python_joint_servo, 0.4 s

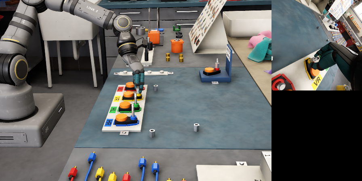R joints -76 35 -70 106 -4 53 82, 477 43 46, 0 0 -100, 39 -92 0, 14, tips 13 21 105, 14 58 106, 5 37 59. Torso joints 470. Base. Camera 574 -1055 469, -9 93 -37, 100 8 -4
arm.servo_j([-1.327, 0.617, -1.216, 1.847, -0.072, 0.923, 1.428])
arm.gripper.move(0.014)
arm.move_thumb(0.013, 0.021, 0.105)
arm.move_index(0.014, 0.058, 0.106)
arm.move_middle(0.005, 0.037, 0.059)
torso.move(0.470)
base.move(0.000, 0.000, 0.000)

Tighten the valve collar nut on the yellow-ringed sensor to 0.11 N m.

arm.servo_j([-1.328, 0.142, -1.189, 2.156, -0.360, 0.367, 0.736])
arm.move_index(0.013, 0.058, 0.106)
arm.move_middle(0.005, 0.037, 0.062)
